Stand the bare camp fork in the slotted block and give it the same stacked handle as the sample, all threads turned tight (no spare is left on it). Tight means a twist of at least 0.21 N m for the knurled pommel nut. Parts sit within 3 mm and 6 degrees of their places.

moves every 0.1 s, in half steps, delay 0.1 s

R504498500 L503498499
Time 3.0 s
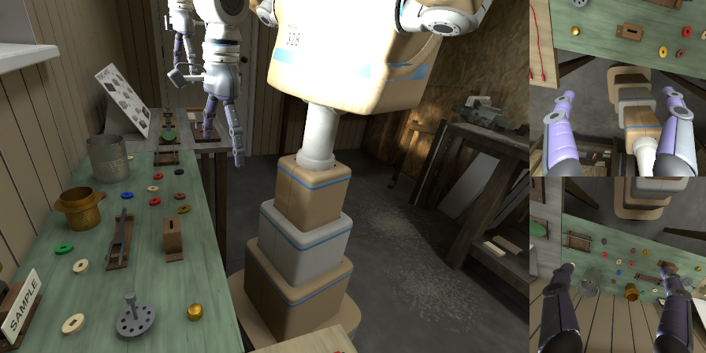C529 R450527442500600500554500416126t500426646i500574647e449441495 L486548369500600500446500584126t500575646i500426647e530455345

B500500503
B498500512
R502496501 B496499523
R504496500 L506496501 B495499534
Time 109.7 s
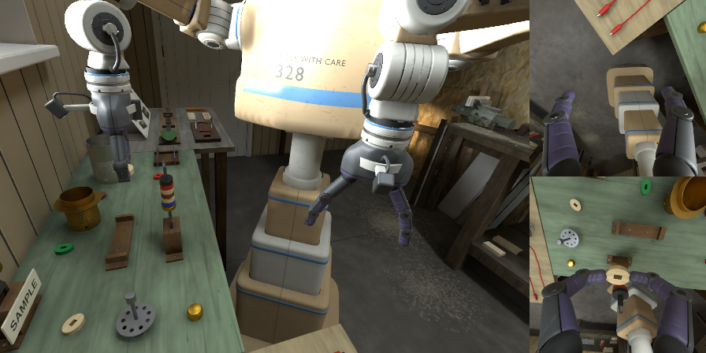C529 R446559357499600499460501592029t500477630i500522630e421471402 L545565333500600500403500525126t500575646i500426647e595479342

R565472535503494499500e523474492
R540492523
R517508510
R507510504
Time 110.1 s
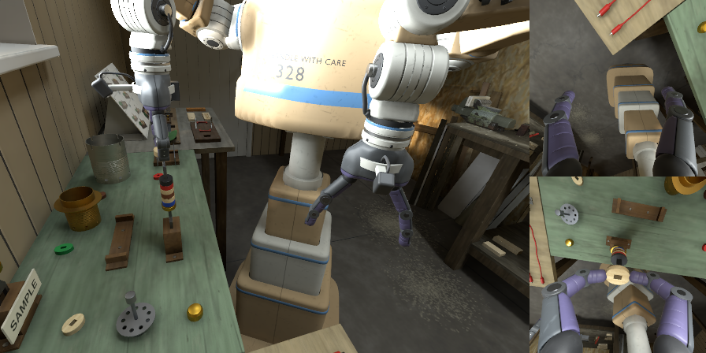C529 R459553364499600499456500590029t500477630i500522630e425465402 L546565333500600500403500525126t500575646i500426647e595479342

hold
hold
hold
hold
hold
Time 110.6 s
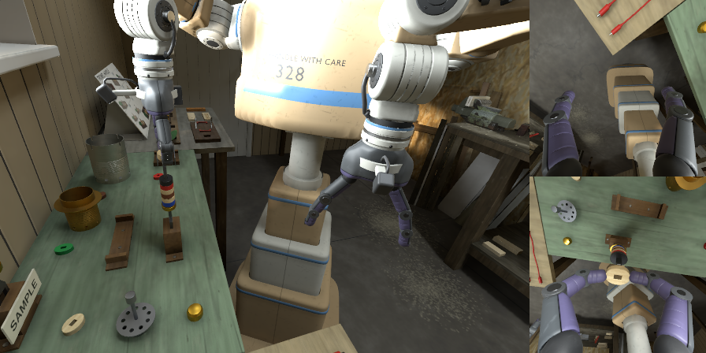C529 R459555364500600500456500590029t500477630i500522630e425466401 L546565333500600500403500525126t500575646i500426647e595479342

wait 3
R501498503
hold
R502498501
hold
hold
R501502503
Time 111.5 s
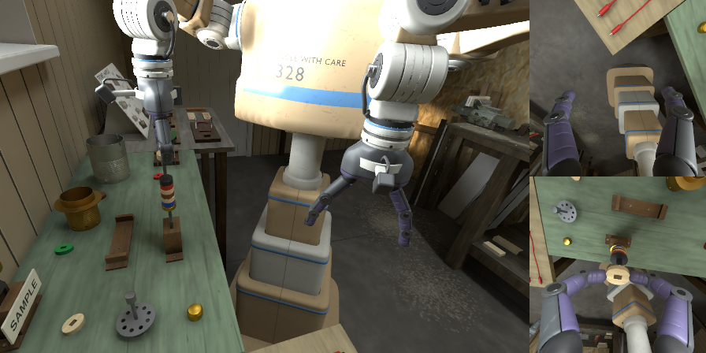C529 R459555364500600500456500590029t500477630i500522630e425466401 L546565333500600500403500525126t500575646i500426647e595479342

R498508503500498500500
R498514503
R501514503
hold
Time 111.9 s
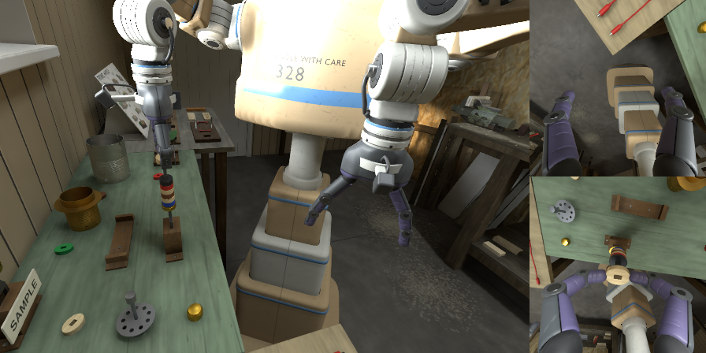C529 R458558364500600500456500590029t500477630i500522630e424467401 L545565333500600500403500525126t500575646i500426647e595479342

hold
hold
R502506501
R502516501
R502526501
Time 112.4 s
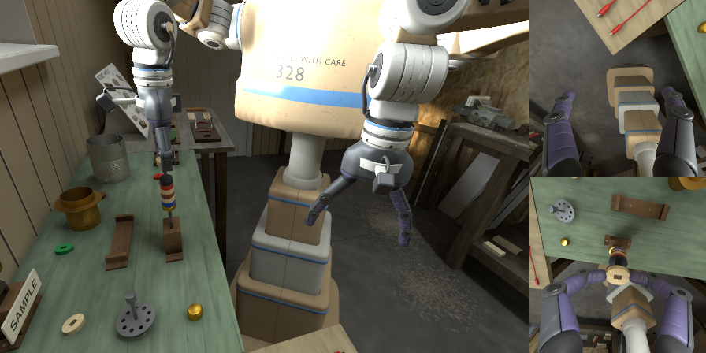C529 R459558364500600500456500590029t500477630i500522630e424468400 L546565333500600500403500525126t500575646i500426647e595479342

R501530503
R501528503
R502518504
R503508502
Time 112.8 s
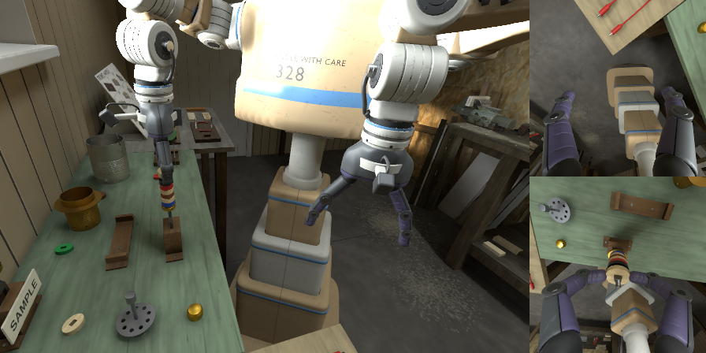C529 R458565364500600500456500590029t500477630i500522630e424472398 L545565333500600500403500525126t500575646i500426647e595479342

hold
hold
hold
R501496503501500498500t500503499i500496499
Rt500500499i500499500
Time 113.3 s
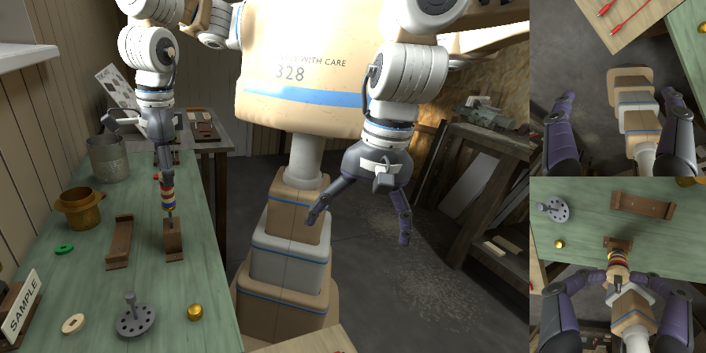C529 R459567364500600500456500590029t500477630i500522630e424473398 L546565333500600500403500525126t500575646i500426647e595479342

R502498501501500498500t500498500i500502500
R503494502501502498500t500496501i500504500
R502480504500510500500t500493501i500507500
R501462503498518503500t500494500
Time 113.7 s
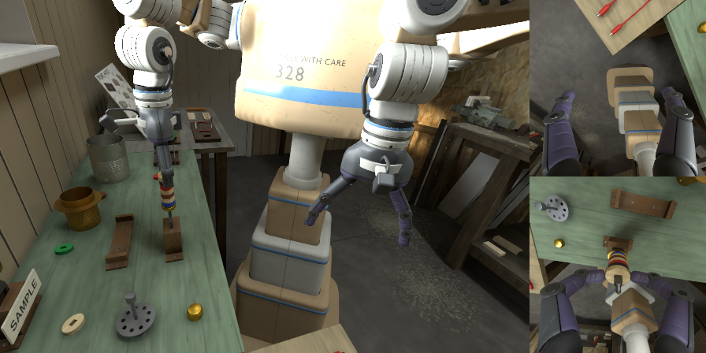C529 R458566364501600501456500590033t500475630i500525630e423473398 L545565333500600500403500525126t500575646i500426647e595479342

R501448503499528502500
R500444504500532500500i500501500
R492456509502536501500
R485472514502538501500e492486518
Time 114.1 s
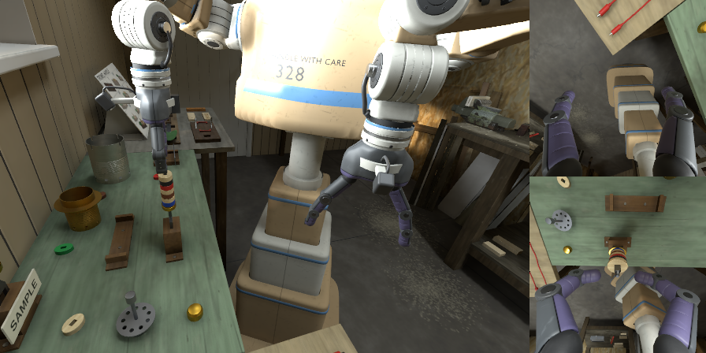C529 R458557365501600500473500596045t500469630i500530630e423468401 L546565333500600500403500525126t500575646i500426647e595479342

R477492519501536498500e484498521
R473506524501536498500
R469518526500536500500
R465526528500536500500
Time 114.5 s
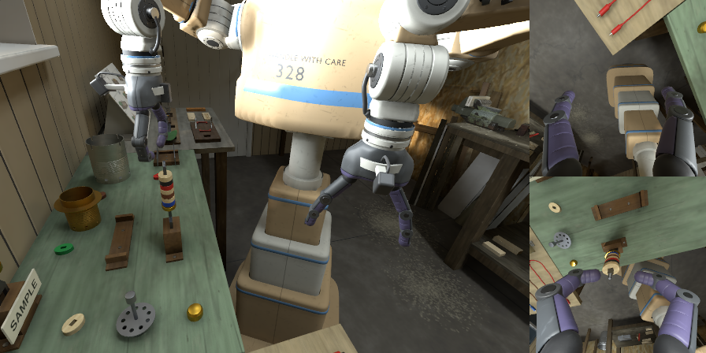C529 R453555368502600500500500600045t500469630i500530630e419468406 L546565333500600500403500525126t500575646i500426647e595479342

R464528530500538500500
R466526531500538500500
R464526530500538500500
R465528528498536499500
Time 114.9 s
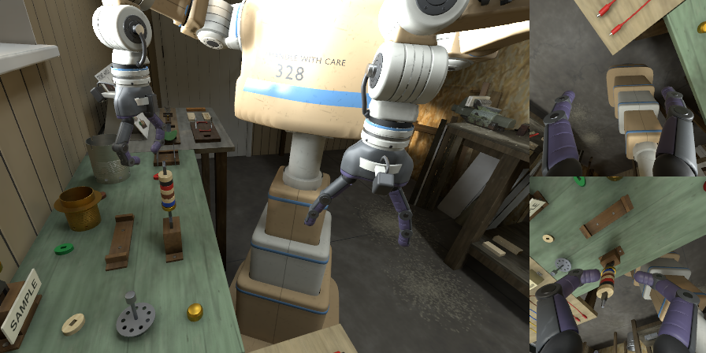C529 R445561374502600500528500596045t500469630i500530630e412473413 L545565333500600500403500525126t500575646i500426647e595479342

R465528528498536499500
R464526530500538500500
R465526528500536500500
R465528528500538500500
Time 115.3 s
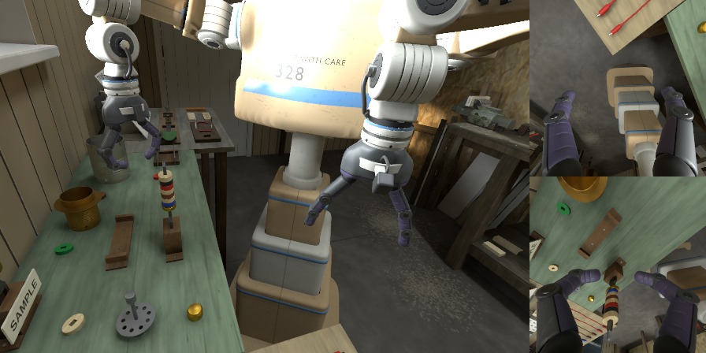C529 R437567380503600498552500585045t500469630i500530630e406479421 L545565333500600500403500525126t500575646i500426647e596479342

R465526528498538499500
R464526530498536499500
R466526531500536500500
R464526530499538502500
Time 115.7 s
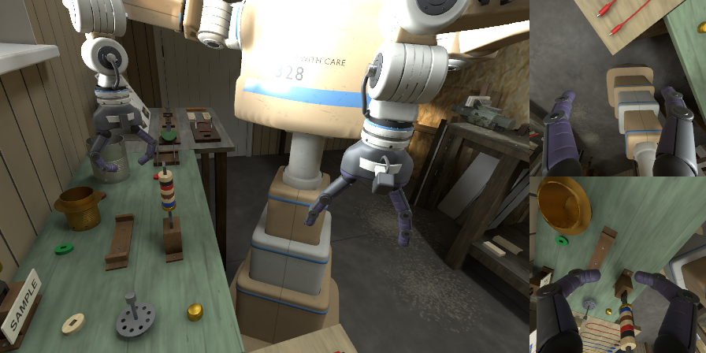C529 R429574385504600497574500568045t500469630i500530630e402485430 L545565333500600500403500525126t500575646i500426647e596479342

R465526528499538502500
R465526528500536500500
R465526528498536499500
R465526528497538501500
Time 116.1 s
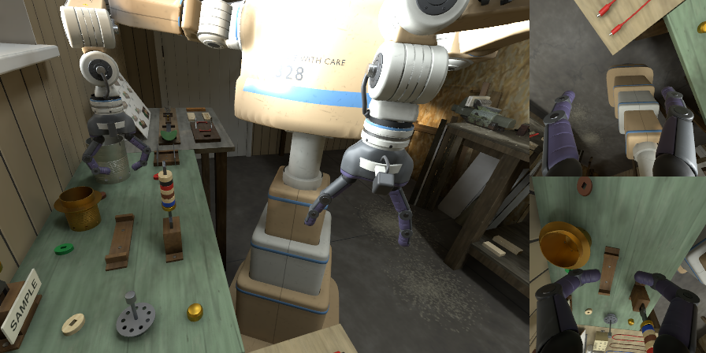C529 R421580391503600496589499545045t500469630i500530630e400490439 L545565333500600500403500525126t500575646i500426647e596479342

R464526530499538502500
R465526528499536502500
R465526528497536501500
R465526528497538501500
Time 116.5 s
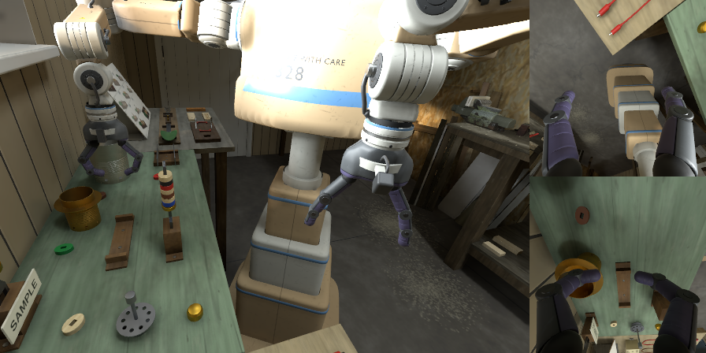C529 R413587397502600494598500519045t500469630i500530630e399495448 L545565333500600500403500525126t500575646i500426647e596479342

R464526530499538502500
R465526528499538502500
R465528528497536501500
R466528527497536501500
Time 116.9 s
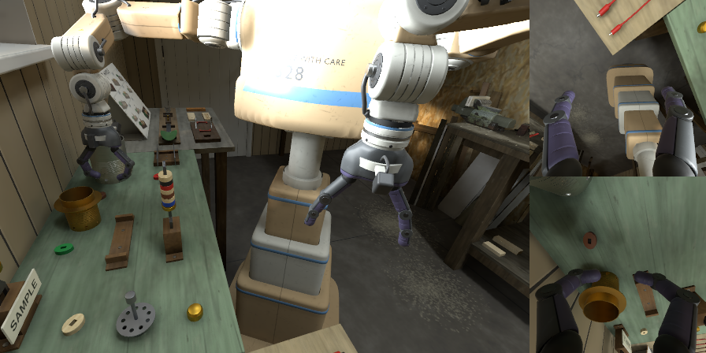C529 R405593403500600493600500491045t500469630i500530630e400498454 L545565333500600500403500525126t500575646i500426647e596479342

R465532524499538502500
R467534521499536502500
R467538518499536502500
R469542514497536501500
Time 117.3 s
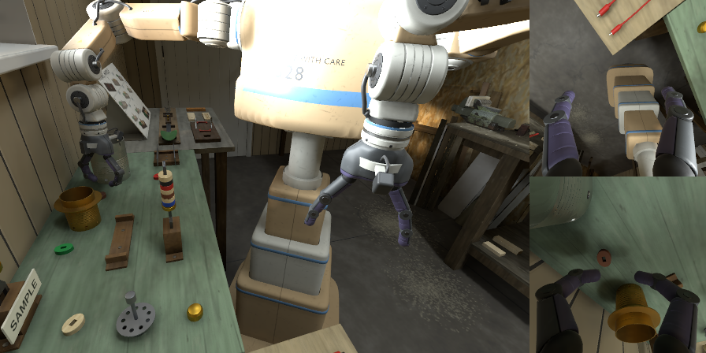C529 R398599407498600493595500468045t500469630i500530630e400499457 L545565333500600500403500525126t500575646i500426647e596479342

R477538508499528502500e500510479
R487528502499516502500e501512482
R496514500
R499500502499502502500
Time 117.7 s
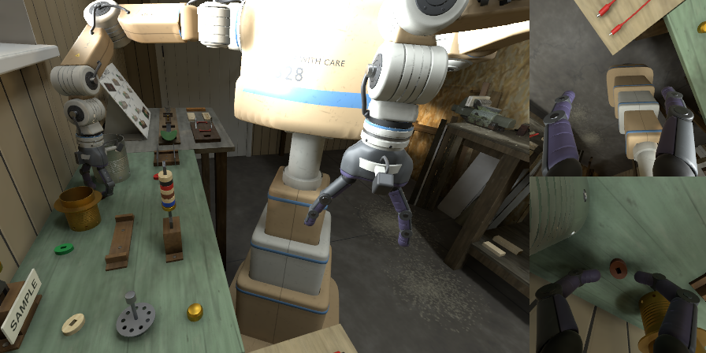C529 R392609409496600493585500447045t500469630i500530630e400501454 L545565333500600500403500525126t500575646i500426647e596480342

hold
R503496502
hold
hold
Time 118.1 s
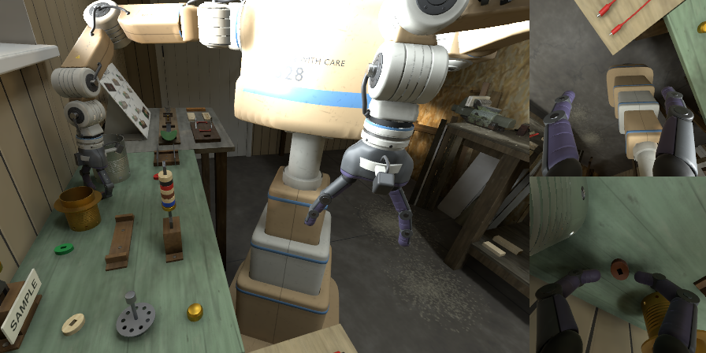C529 R391610409495600493584500446045t500469630i500530630e400502454 L545565333500600500403500525126t500575646i500426647e596479342

R504504500t500508500i500494500
R505512499500498500500t500514500i500488500
R505512499i500488500
R504508500t500508500i500488500
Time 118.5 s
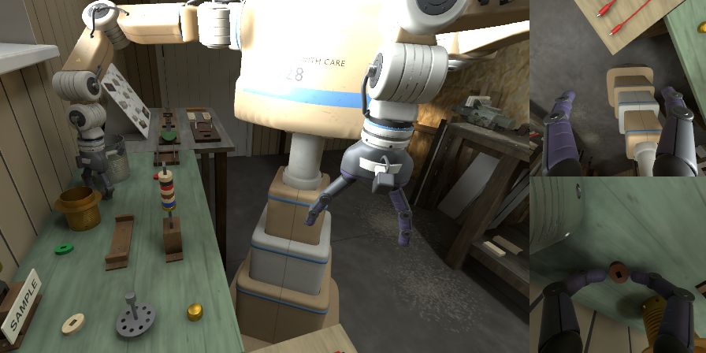C529 R392612409495600493585500447027t500479630i500523630e400502452 L545565333500600500403500525126t500575646i500426647e596479342

Rt500494500i500499500
Rt500496499i500497498
R501500503t500499498i500495497
Rt500503498i500493496
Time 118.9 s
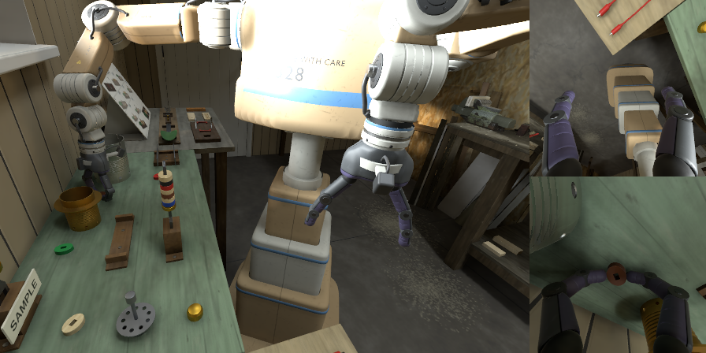C529 R392613409495600493585500447025t500477629i500519630e400502452 L545565333500600500403500525126t500575646i500426647e596479342

hold
Rt500506499i500492498
hold
hold
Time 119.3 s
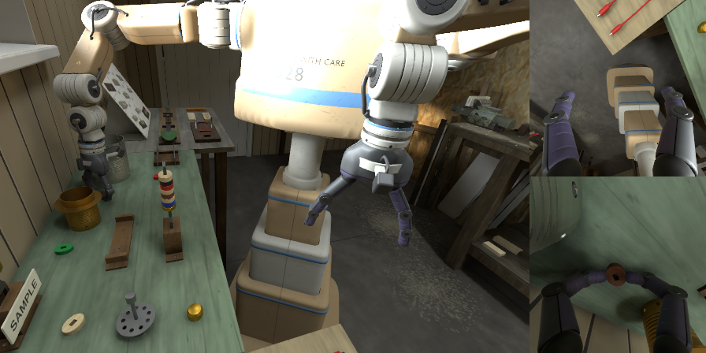C529 R392613409495600493585500447022t500478629i500517629e400502452 L545565333500600500403500525126t500575646i500426647e596479342

Ri500491497
hold
R503496499
R506480497500498500500
R512460495500494500500
R521434491500492500500
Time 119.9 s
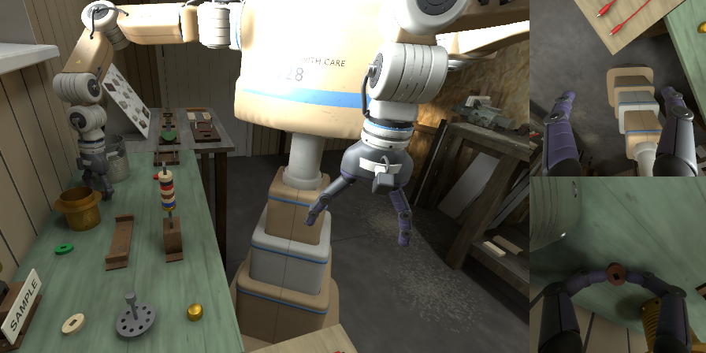C529 R392612408495600493585500447022t500479630i500517630e400502452 L545565333500600500403500525126t500575646i500426647e596479342

R528414484500488500500
R539406476500486500500
R549408471500484500500
R560416463501484498500
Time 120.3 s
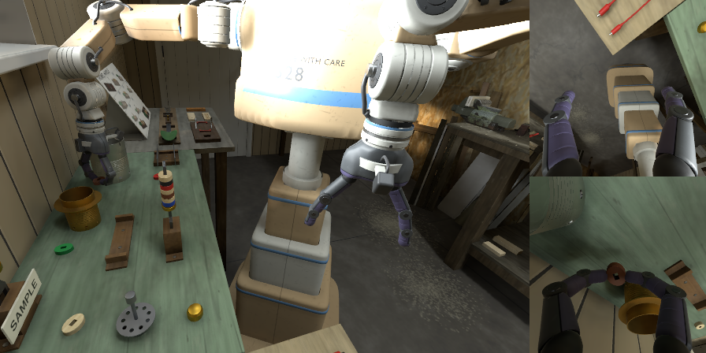C529 R398596405496600492589500455022t500479630i500517630e400499458 L546565333500600500403500525126t500575646i500426647e596479342

R569426456503484499500
R578436452503484499500
R583442448501484498500
R585446448501484498500
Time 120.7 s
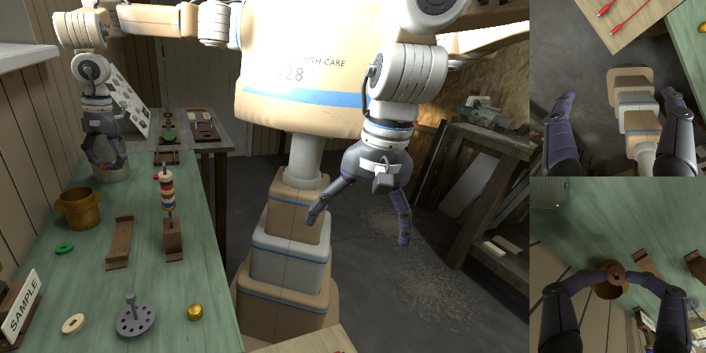C529 R411580396496600491594500465022t500479630i500517630e399496450 L545565333500600500403500525126t500575646i500426647e596479342

R585448448501482498500e511456409
R585448448501482498500e521434406
R584446447500484500500e532422408
R584446449500484500500e544422412
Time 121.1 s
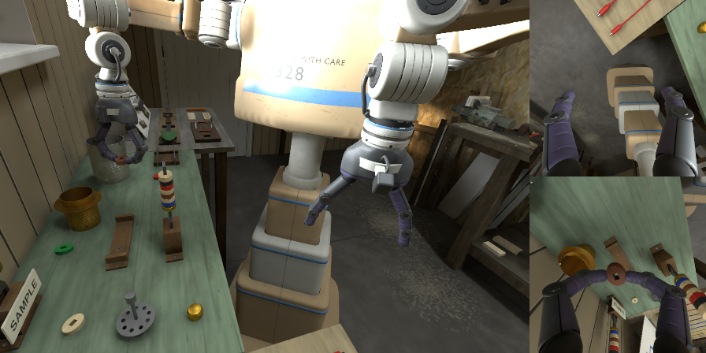C529 R429569384498600491597500477022t500479630i500517630e401487432 L545565333500600500403500525126t500575646i500426647e596479342

R582446450501484498500e550430420
R583446448501484498500e558432427
R583448448501484498500e562442432
R577460454500484500500e555460440
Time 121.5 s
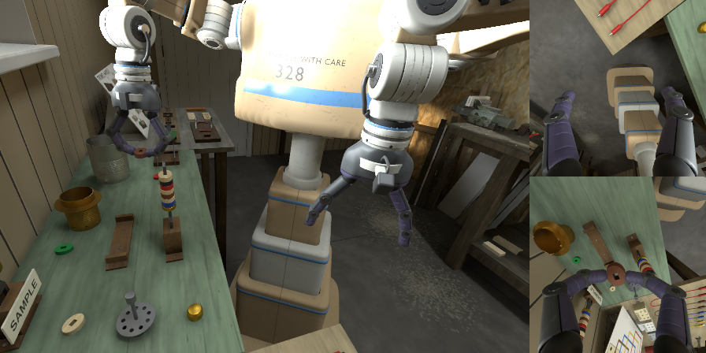C529 R446559373499600491599500488022t500479630i500517630e412471415 L545565333500600500403500525126t500575646i500426647e595479342

R564474461498486499500e547478451
R538496478
R516508493499496497500
R504508500
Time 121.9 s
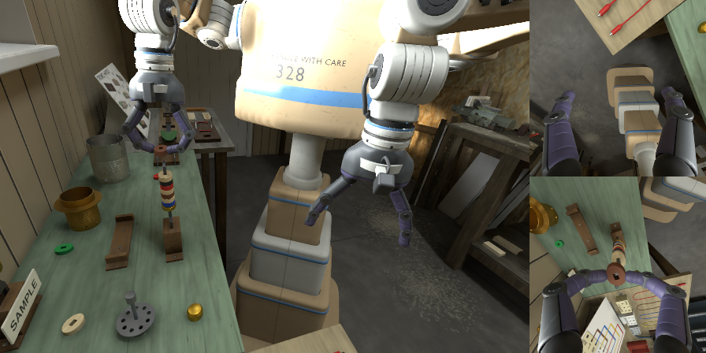C529 R459554365499600491600501497022t500479630i500517630e422465405 L546565333500600500403500525126t500575646i500426647e595479342

hold
hold
hold
hold
hold
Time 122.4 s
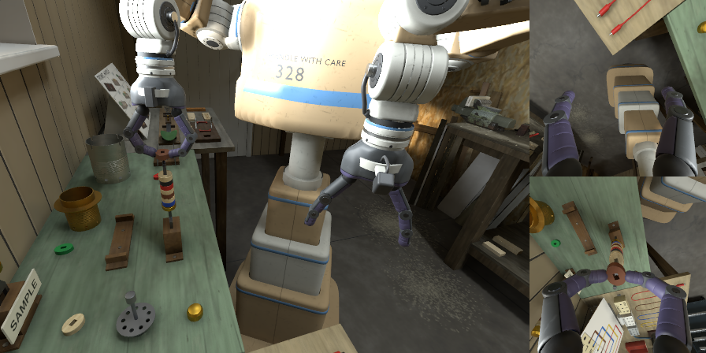C529 R459555365500600491600499498022t500479630i500517630e421466404 L546565333500600500403500525126t500575646i500426647e595479342

hold
R502504501
R503510499
R504514498
R504514500499498502500
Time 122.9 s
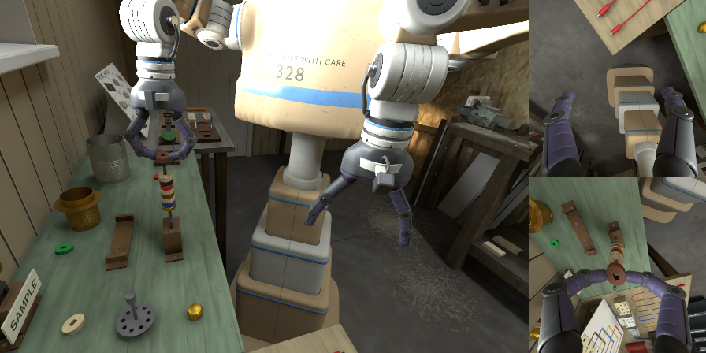C529 R459557364500600491600500498022t500479630i500517630e421467404 L545565333500600500403500525126t500575646i500426647e595479342

R503508502
R502500504500500500500
hold
hold
